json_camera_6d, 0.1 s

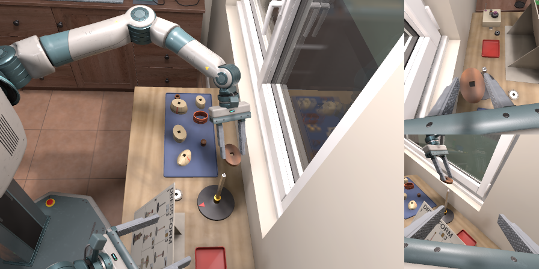R -82 259 776, 72 -12 68, 61 57 -55, 128. L 104 62 1071, 10 94 32, -96 18 -23, 59. Base. Camera 1189, 8 -57 -81
{"right": {"position": [-0.082, 0.259, 0.776], "rotation": [0.321, -0.816, -0.481, 0.611, 0.566, -0.553], "gripper": 0.128}, "left": {"position": [0.104, 0.062, 1.071], "rotation": [0.271, 0.281, -0.921, -0.957, 0.181, -0.227], "gripper": 0.059}, "base": [0.000, 0.000, 0.000]}

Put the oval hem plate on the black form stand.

{"right": {"position": [-0.081, 0.259, 0.776], "rotation": [0.321, -0.816, -0.480, 0.611, 0.566, -0.553], "gripper": 0.128}, "left": {"position": [0.098, 0.075, 1.065], "rotation": [0.275, 0.280, -0.920, -0.956, 0.184, -0.230], "gripper": 0.049}, "base": [0.000, 0.000, 0.000]}
